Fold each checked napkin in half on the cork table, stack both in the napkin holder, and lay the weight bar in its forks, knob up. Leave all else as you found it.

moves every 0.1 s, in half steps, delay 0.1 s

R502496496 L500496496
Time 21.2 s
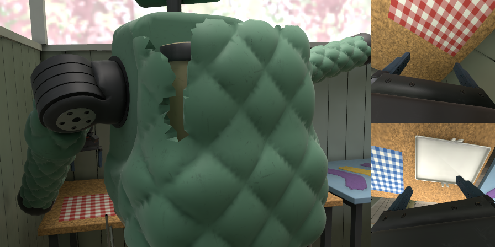C507 R571570663500600500585500552110e654478573 L389596643500600500415500447110e382588526

R500496496 B500499500
B498495501
B497491501
L502496498 B495487502
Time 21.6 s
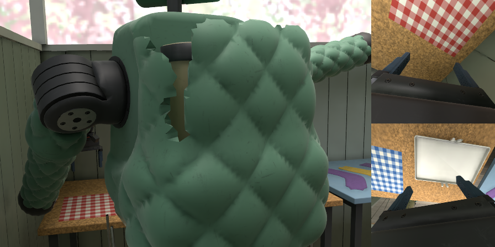C507 R572569663500600500585500552110e655478573 L389597643500600500415500447110e383588526

B493482502
B492477503
B491473503
B489469504
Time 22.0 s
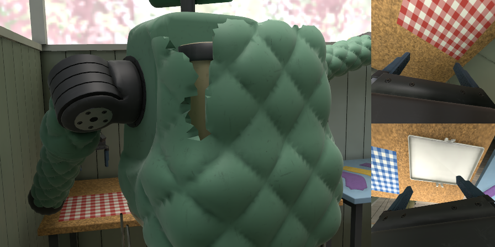C507 R580570666500600500585500553110e661477576 L397596645500600500416500446110e390588527

B488465505
B487462505
B486460504
B485457505
